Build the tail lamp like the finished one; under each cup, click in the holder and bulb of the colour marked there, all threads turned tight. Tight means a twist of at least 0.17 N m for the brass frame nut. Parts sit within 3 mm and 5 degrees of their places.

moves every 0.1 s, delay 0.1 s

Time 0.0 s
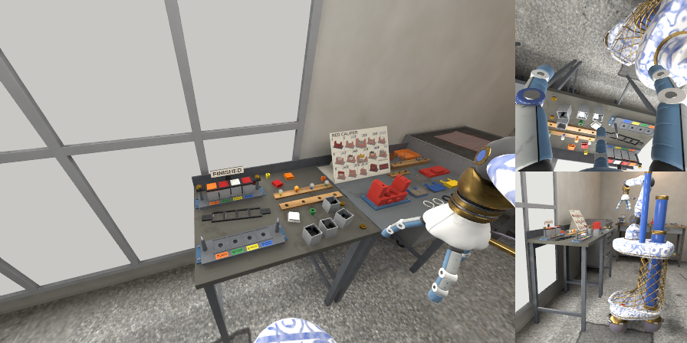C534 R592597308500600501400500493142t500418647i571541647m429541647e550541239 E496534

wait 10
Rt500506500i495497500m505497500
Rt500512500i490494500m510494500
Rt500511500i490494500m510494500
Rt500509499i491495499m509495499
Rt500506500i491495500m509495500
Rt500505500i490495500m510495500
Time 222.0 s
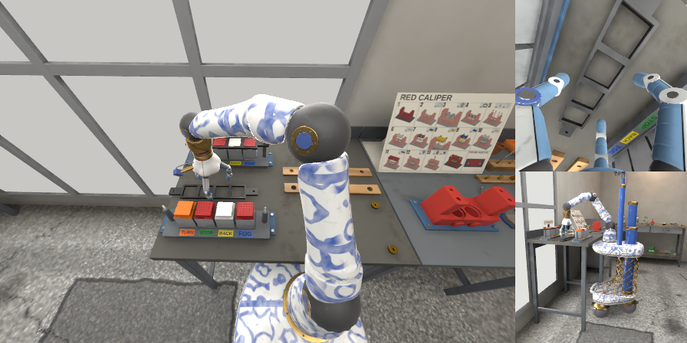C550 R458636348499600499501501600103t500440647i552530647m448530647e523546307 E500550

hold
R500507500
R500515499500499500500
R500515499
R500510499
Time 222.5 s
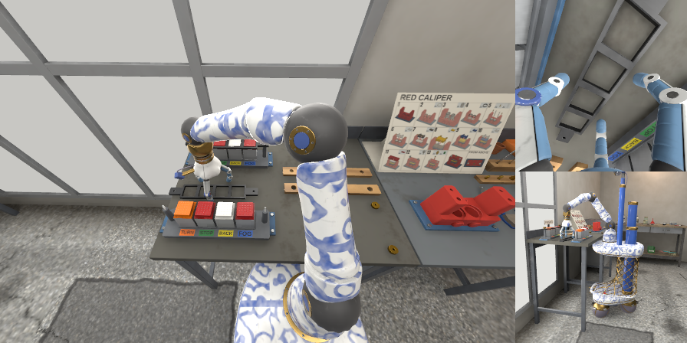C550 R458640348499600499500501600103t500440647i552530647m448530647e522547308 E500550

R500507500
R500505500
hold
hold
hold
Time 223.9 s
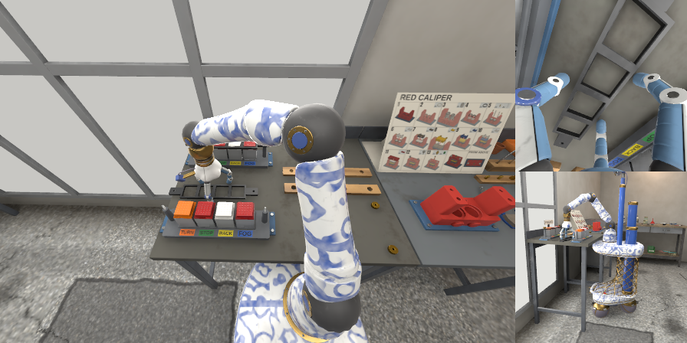C550 R457642348499600500500500600101t500442647i551529646m449530646e522548309 E500550

Rt500512499i500500501m500499500
Rt500512499i503501500m497501500
Rt500512499i505501500m496501500
Ri507500500m495499500
Rt500509500i507498500m494498500
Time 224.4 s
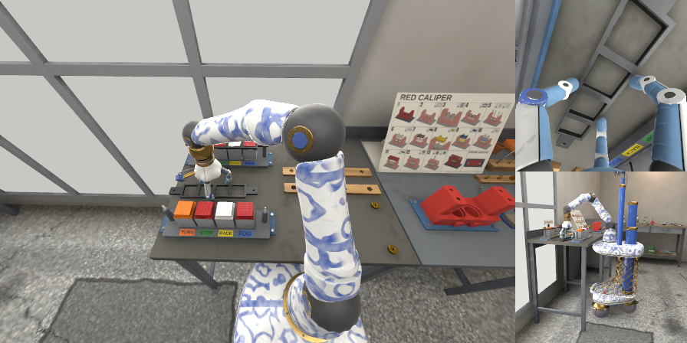C550 R457642348499600500500500600086t500456647i547528646m453528646e522548309 E500550

hold
hold
R501500500
R501498500
R500496500
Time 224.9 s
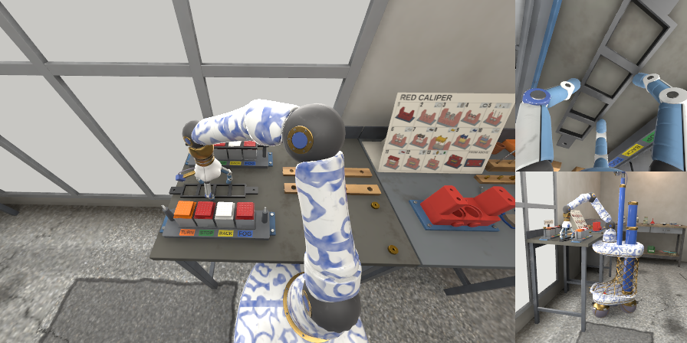C550 R458642348499600499500501600091t500457648i551529647m450529646e522548309 E500550

R500493500
R500491500
R500490500
R500493500
hold
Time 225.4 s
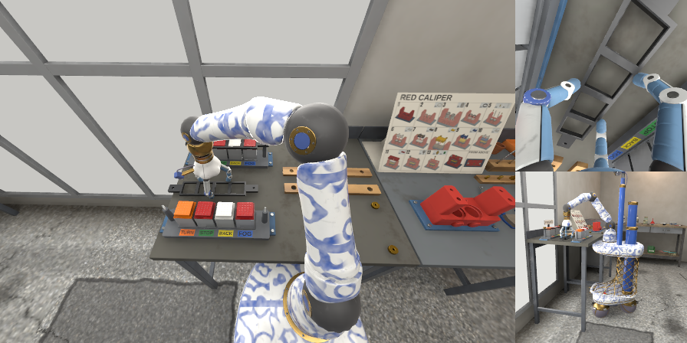C550 R458638348499600499500501600091t500457648i551529646m449529646e522547307 E500550

hold
R500499500
R500498500
R500490499
R501481498e505496496
R502473494
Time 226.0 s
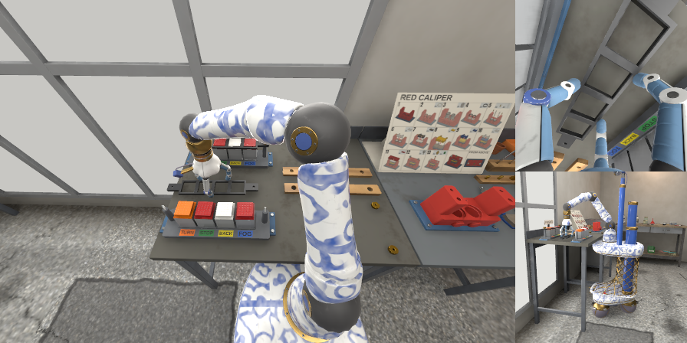C550 R458635348499600500500500600091t500457648i551529646m449529646e523546306 E500550

R503470490
R504469485500501500500
R506470481
R507474478
R508477476
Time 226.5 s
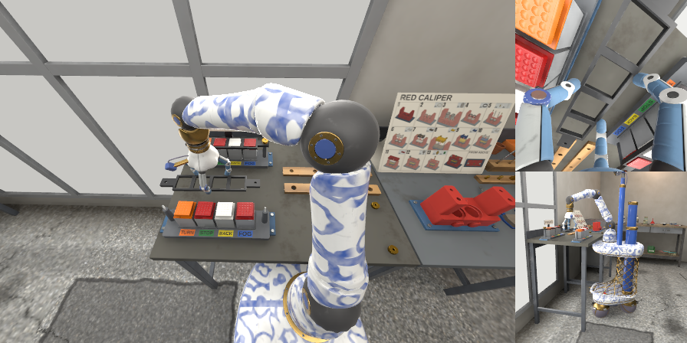C550 R460619340499600500501500600091t500457648i551529646m449529646e527539295 E500550

R508480473
R509482471500501499500
R509485470
R509488470
R509492471
